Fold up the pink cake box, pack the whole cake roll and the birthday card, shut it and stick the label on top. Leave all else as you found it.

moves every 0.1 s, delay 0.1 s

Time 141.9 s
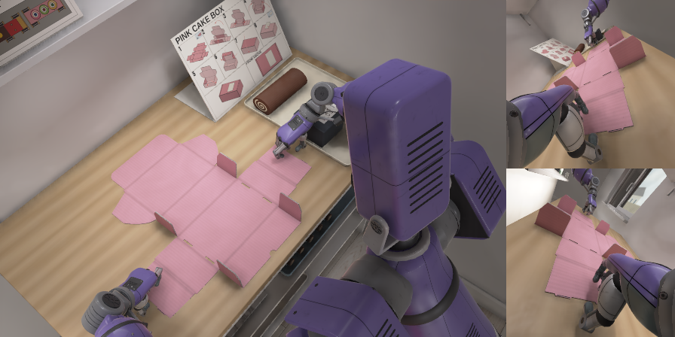C554 R518795477491599495415489449026t516518606i517575608m506544574r490540566e604737458 L427795365503599510467510406026t516482606i516425608m506457575r490460565e463738285

R498510497 L501509503
R496507495 L503507505
R495503493501501500500 L505503507
R495499493t501500500 L505499506
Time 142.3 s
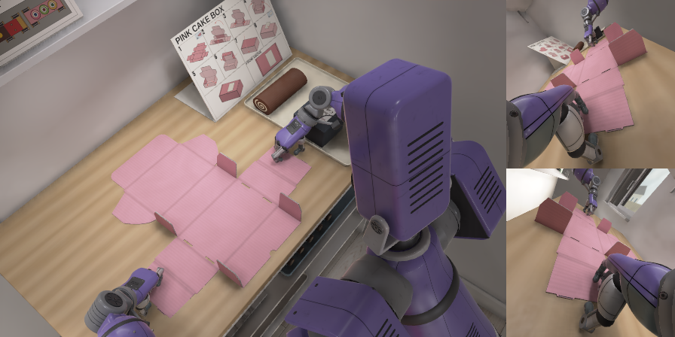C554 R517798475491600495414490449026t515518606i517575608m506544574r490540566e603738458 L428797367503600509467510406026t516482606i516425608m506457575r490460565e463740287

R496495495 L504495505t500499500
R496490496t502501500 L503490504
R496486495 L504486504e497492498
R495482493t502503499 L506482506
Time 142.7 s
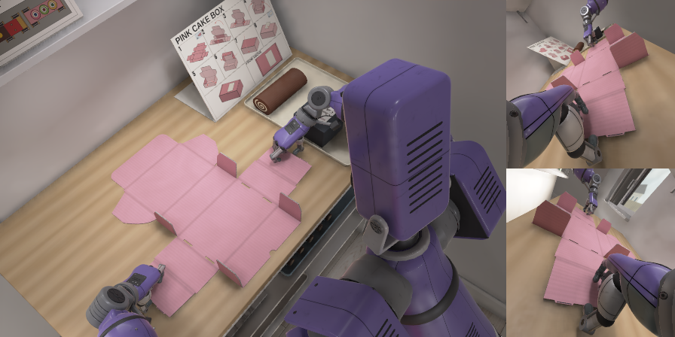C554 R516795474492600496414491450028t515516608i517575608m506544574r490540566e603737458 L429795368502600509467509406028t515484608i516425608m506457575r490460565e462739287

R493479490t503504498 L508479509t502496498
R489476486 L511477514
R485476482t504505497 L515476518t503495497
R482480478t504506497 L518479522
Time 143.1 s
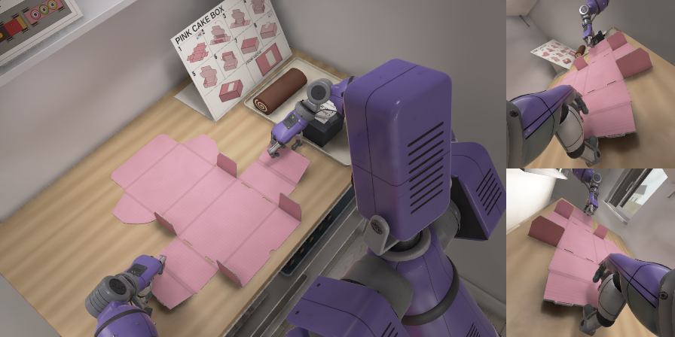C554 R514786472492600496414491450029t515516607i517575608m506544574r490540566e604734459 L431786371502600509467509406028t514484607i516425608m506457575r490460565e461735286

R480485475 L520484525500501499500t504494497
R480491475t504504498 L520491525t504496498
R483495479 L517495521
R494493491t502500501e498496502 L507493508t502501501
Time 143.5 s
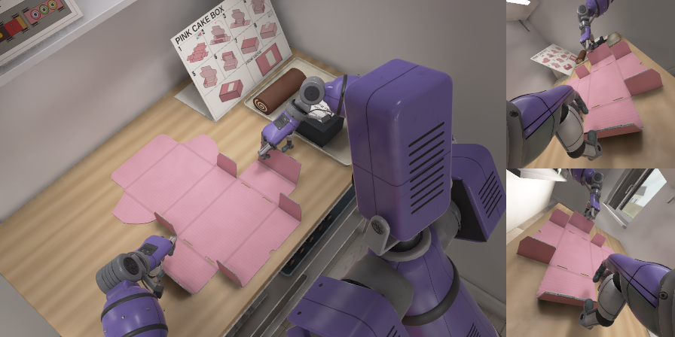C554 R507778463492600496414491450022t518522604i517575608m506544574r490540566e601733460 L438778380502600508466509406022t517477604i516425608m506457575r490460565e460734289

R505489505499500500500t501498501 L496488494t501502501
R513481515t499498502 L488481484t499503501
R515477517500499500500t498497501 L488478481t498497501i500503500
R508476507502498496500t497498501 L501480485500501500500t498498501i500505500
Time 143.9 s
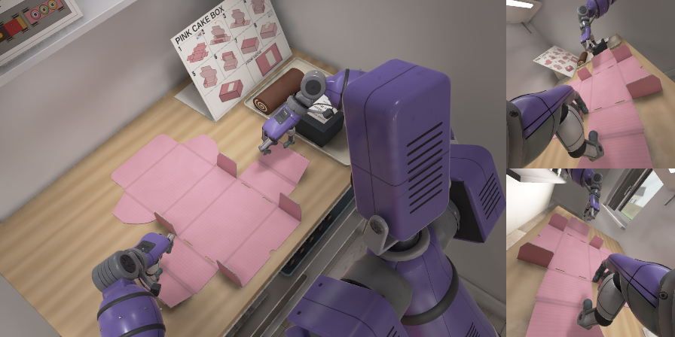C554 R509772465492600495414491450024t519521606i517575608m506544574r490540566e601730460 L436772377503600509466509406024t518480605i516425608m506457575r490460565e459732288

R499477494505497493500 L517485490499503500500e502488486
R490480480507495489500 L535492496499505500500t499501501i500501500
R486483474508495488500 L546497500499506500500t500499500i500503499m500500499
R487488479507496490500 L551502503499505500500i500501500
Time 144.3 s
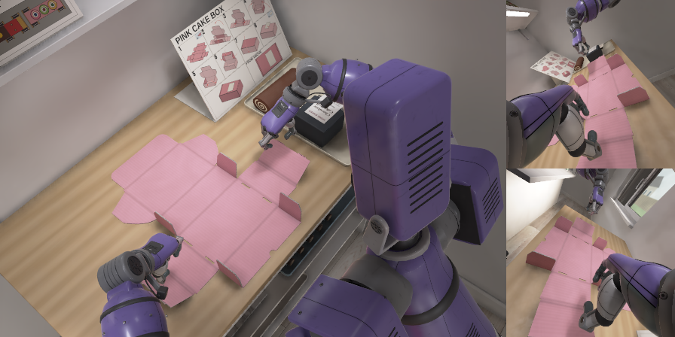C554 R509763462504600502417504445025t516519606i517575608m506544574r490540566e598726462 L446767373502600508461508408020t516478606i517429608m506457575r490460565e460728282

R492492487504498494500 L552505505499504500500i500503499
R497496494502499497500 L551510506i500499500
L549513508m500500501
L540513507
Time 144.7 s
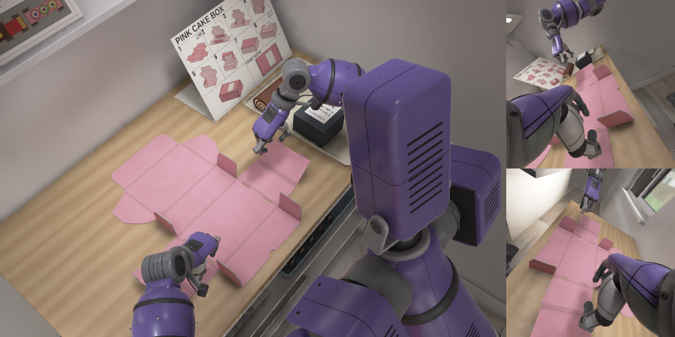C554 R506760457512599509419514443025t516519606i517575608m506544574r490540566e589724463 L467770375502600506457507410017t517476606i517431607m506457574r490460565e462729279

L528510505
L515505503500501500500
L505502501
hold
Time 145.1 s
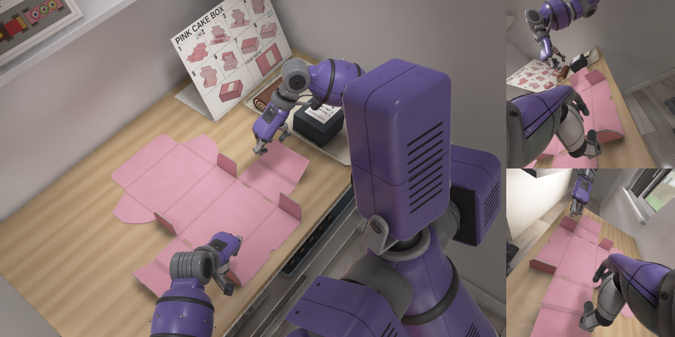C554 R506760457512599509419514443025t516519606i517575608m506544574r490540566e589724463 L478773377502600506456507410018t517476606i517430607m506457575r490460565e462732280

hold
hold
Rt513507503i500507502m500500505r500500502
Rt538525501i501532507m498511532r500499516 L500500500
Rt550545491i503551501m497554551r497525548
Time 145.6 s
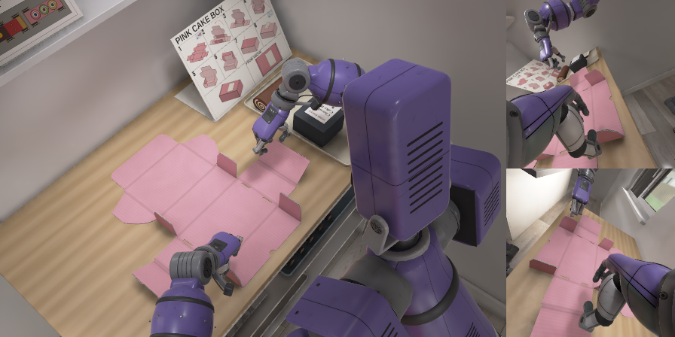C554 R506760457512599509419514443025t518520607i517577608m506543575r490540566e589724463 L477773377502600506456507410018t517476606i517430607m506457575r490460565e462732280

Rt539560475i507553491m498597529r494576547
Rt510561465i508533487m500598495r493598518
Rt490544473i507515490r495581484
Rt486523486i504507492
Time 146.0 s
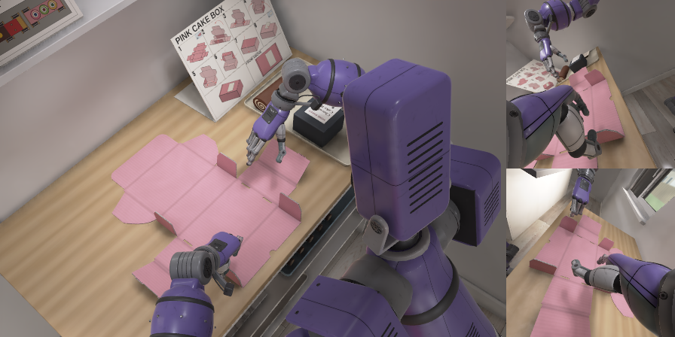C554 R506760457512599509419514443039t572580588i522636605m503632619r484606620e589724463 L477773377502600506456507410018t517476606i517430607m506457575r490460566e462732280

Rt492508495i502505494m500505494
R499501499t494503500r500503496 L500501500
R496504492t496501502 L500505500
R492509483t497500502 L500511500t500498501i500502501
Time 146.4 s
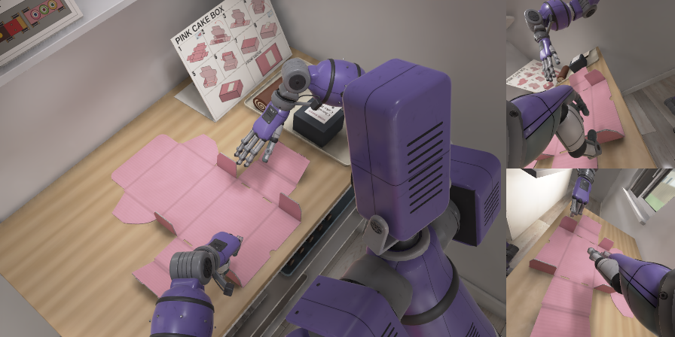C554 R506760457511599509419514443030t558603573i526643597m504653602r482644598e589724463 L477773377502600506456507410018t517476606i517430607m506457575r490460565e462732280

R487514471t499500500 L500517500t500499500i500501500
R483518463e486508497 L500522500t500496499i500504499m500500498r500500499
R481519460r500500501e483509496 L500521500t501496500i501504500m500500499r500500501
R481520458e480511495 L500519500i501504500
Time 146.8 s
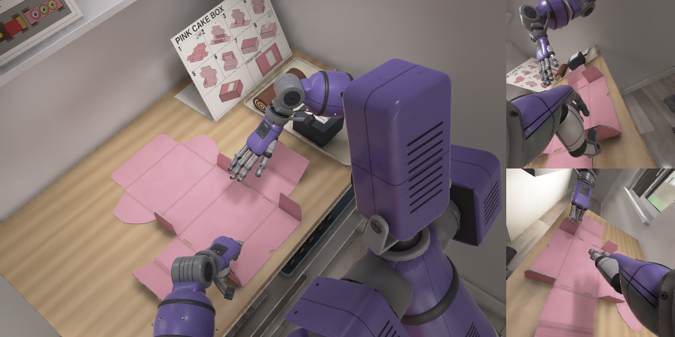C554 R501766446512599509419515443030t555604575i526643597m504653602r482644597e585727462 L477780377502600506456507410016t517475606i517432607m506457574r490460565e463734280

R482521459 L500512500i501504501m500500501
R483522464 L500505500t500498500i500504500
R487526473 L500501500t500498500i500505501
R491530482r500500499 Lt500497500i500505500
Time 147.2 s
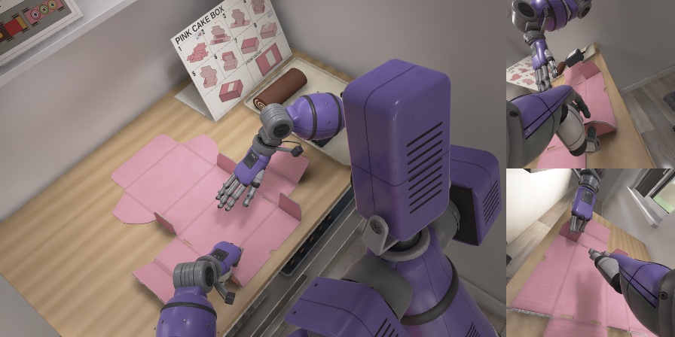C554 R493775430512599509419515443030t556604574i526643597m504654602r482644598e576732459 L477785377502600506456507410009t518471607i518437608m506457574r490460566e464736280

R495533490 Lt500499500i500505500
R496533495 Lt500502500i501505500
R498528497r500501500 Li501505500
R499523498 Li501505500
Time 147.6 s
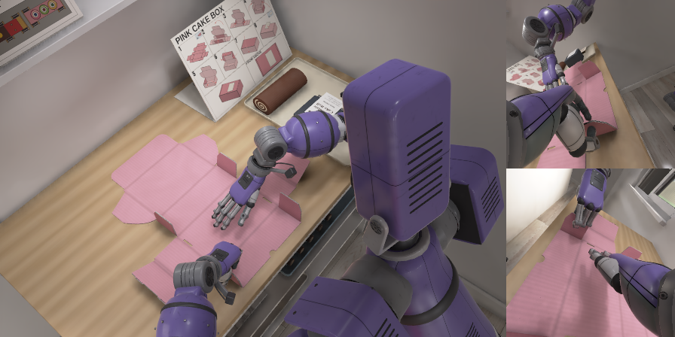C554 R490788424512599509419515443030t556604574i526643597m504654602r482644597e573739456 L477785377502600506456507410006t517470607i518442608m506457574r490460566e464736280

R499516500 Lt500499500
R500514500 Lt500494498i500503497m500500499r500500499
R500513500 Lt500498500i500502500m500499500
R501513500 Lt500499500i500501500
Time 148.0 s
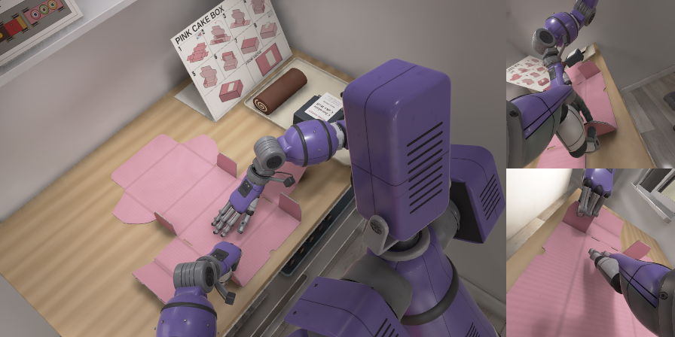C554 R489796424512599508419514443030t556604574i526643597m504654601r482645597e573743454 L477785377502600506456507410003t517470607i519447608m506457574r490460566e464736280

R501513500 Lt501496498i501504499m500500498r500500499
R500512500m501498503r500499501 Lt501491496i501508495m500500497r500500497
R500510500501500497500i500499501r500499501 Lt502490495i502509494
Rm500496506 Lt501491495m500500497r500500497
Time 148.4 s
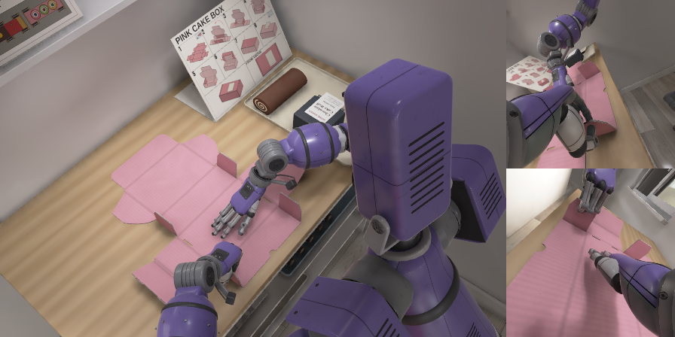C554 R489798424508599507419510443032t556604574i527644596m504658596r482646597e575744454 L478785377502600506456507410000t517467606i520451606m506455573r490459565e464736280

Ri500499502m500494507r500499501 Lt501492495r500500497
Rm500494508r500499500 Lm500500497
Rm500493509r500499501 Lt502490494i502508495m500500497r500499497
Rm500492510r500498501 L497499502t502489493i502509494r500499497
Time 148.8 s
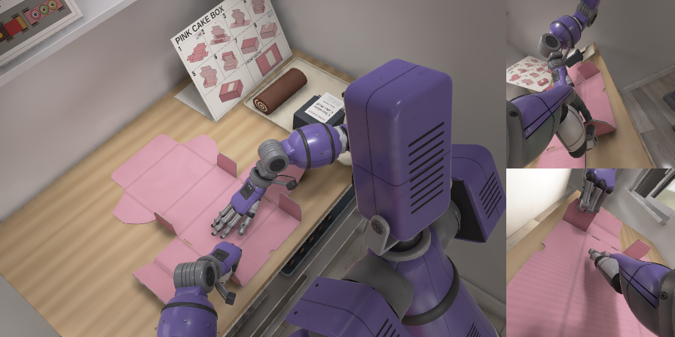C554 R489799424506600506419509443033t556604574i527644596m505658596r482646596e576745454 L478785377502600506456507410000t517466607i520451606m506454572r490459561e464736280

Rm500491511r500498502 L494497505i502509493m500500497
Ri500498502m500490512 L489495508m500500497r500499497e495497507
Rm500489512r500498502e492496500 L484493511m500500497
Ri500499501m500489513r500498502 L481493515
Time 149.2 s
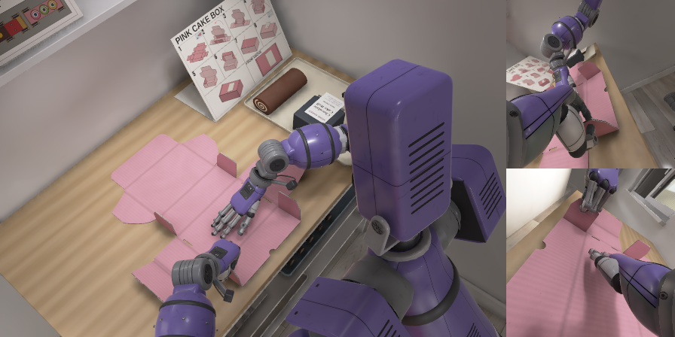C554 R489799424506600506418508443032t556604574i527644596m504658596r482645597e575745454 L476784378502600506456507410000t517465606i520451606m506453568r490458557e463736281

Ri501498502m501488514r500498502 L478496517i502511492m500500498r500499499
Rm503487514r500499502 L478499518
Rm504485516r501499502 L478503518
Rm505484516r501498502 L479508517i502511492m500501498
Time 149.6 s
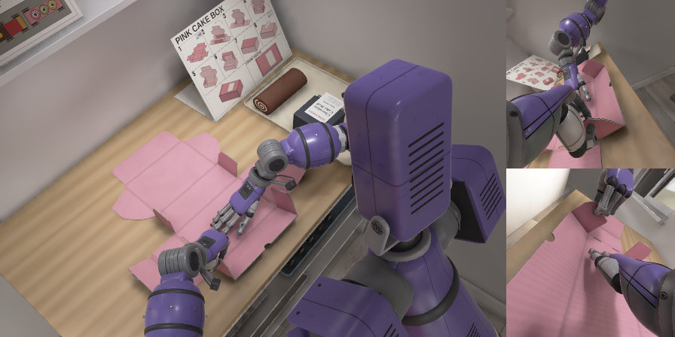C554 R488798424506600506418508443032t556604574i526643597m500657598r482644598e575744454 L469781384503600506456507411000t517465606i520450606m506453565r490457556e461736288

Ri501499501m506484516r501500501 L480512516t501492496i501508495m500501499
Rm506484516 L487512510t500497499i500503499
Rm507484516r501501500 L493510505t500501500i500500501m500500501
Rm507483516r501501499 L498507502t500502500i500499501m500500502
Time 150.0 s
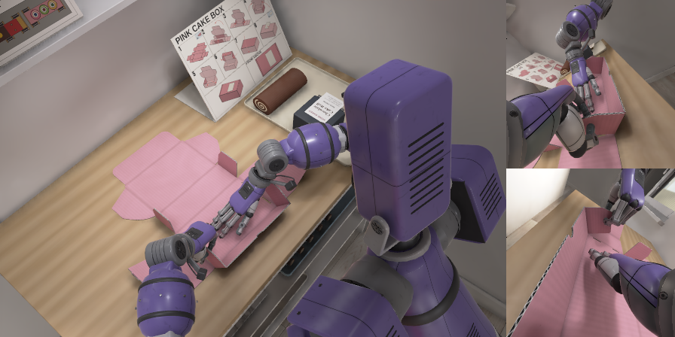C554 R488798424506600506418508443031t556604574i527643598m501656599r482645598e575744454 L462782390503600506456507410000t518465606i520450606m506454563r490457555e459738294

R505509500m508482517 L500502500t500501500
Ri500500501m508481517 L501496499t500501500i500499500
Ri500501500m509482517r500499500 L501491499t500504500i500496500
Rm509482517r500500499 L500481501t499509501i498486500m500501504r500502504
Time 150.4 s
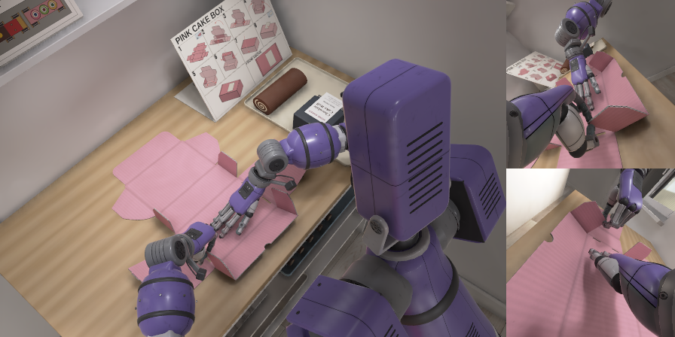C554 R488798424506600506418508444031t556604574i527643598m502655599r483645598e575744454 L462784390502600506456507410000t518467606i520449607m506454565r490457555e460738294

Rm508482517r499501498 L497472503t499510500i497482501m500501505r500501505
Ri499500499m508482517r499501498 L490471508500500501500t499508500m500501505r500500506
Rm508481517 L483477515501501502500t500503500m500501504r500501506
Rm509481518r499502497 L473489523503501504500t500499500m500502504
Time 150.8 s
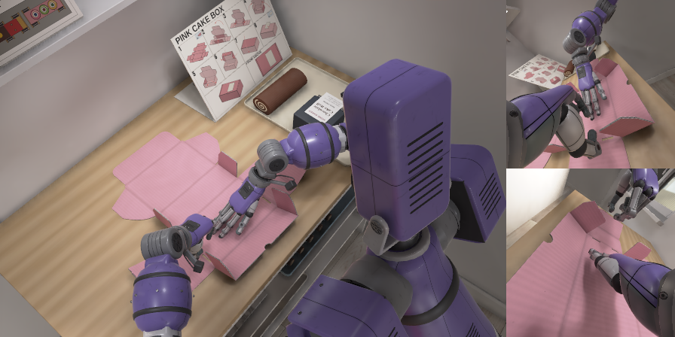C554 R488798424505600506418508444030t556604574i527643598m503655600r483644599e575744454 L460774391502600507456507410019t517477606i517432608m506455570r490458560e458735296

Rm509480518 L465499529504501505500i500499500r500502504
Rm509480518r499502496 L461504532504501506500e496499534
Ri500502497m509480518r499502496 L459506534504501507500m500500501e498498537
Ri500502496m509479518r499502495 L459506534505501507500e500498539
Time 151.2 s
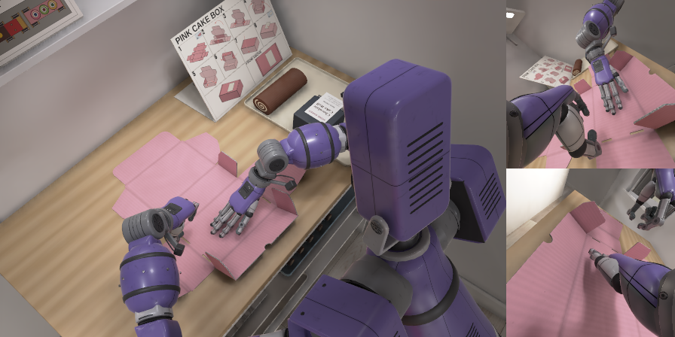C554 R488798424505600506418507444030t556604574i527642599m503655600r483643600e575744454 L447771403496599511454508411018t517476606i517430608m506457574r490460566e456735308

Rm509479519r499503495 L460506534505501507500
Rr499503494 L466509528504500506500
Ri500501499r500501500 L474513521503500505500
Ri500500501r500499502 L484519512502500504500
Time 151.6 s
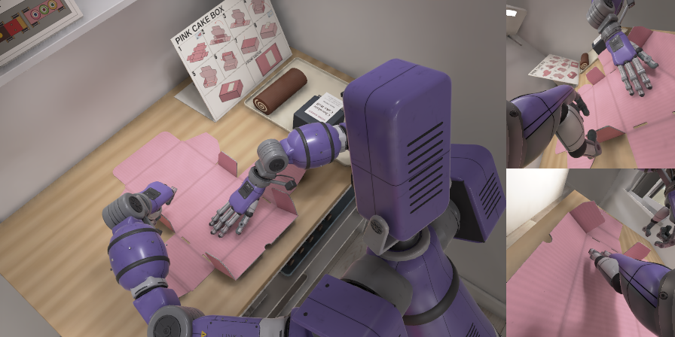C554 R488798424505600506418507444031t556604574i527644596m504655600r482646595e575744454 L431774416488598517452510413018t517476606i517430608m506457574r490460566e457734324

L493523505t500498500i500503500
Rm508477519 L498522501t501495500i501505500
L500517500
Rm509478519 L500511500i501505500
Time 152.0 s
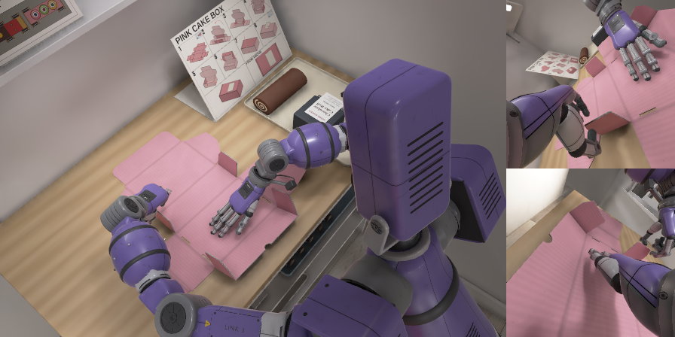C554 R488798424505600505417507444031t556604574i527644597m504655601r482645597e575744454 L426782419485597519452510413015t517474606i517432608m506457574r490460566e459736330

Rm508478518 Li500505500
L500503500t500499500i500505500
Rm507478518 Lt500498500i500505500
Lt500497500i501505500
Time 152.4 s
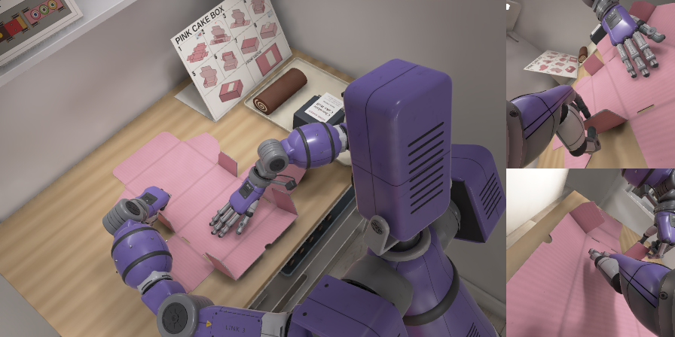C554 R488798424505600505417507444030t556604574i527644597m505654602r482645597e575744454 L426785420485597520452510413008t518471606i518438608m506457573r490460566e460737330

Rm507478518 Lt500496500i501505500
Lt500496500i501505500
Lt500496500i500505500
Lt500497500i500505499
